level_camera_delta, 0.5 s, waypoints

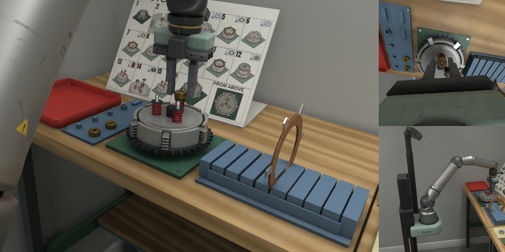R 1 263 724, 0 100 0, 94 0 -33, 32. Camera 372, 3 43 90, 100 -7 0

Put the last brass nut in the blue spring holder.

R500501500500629500500
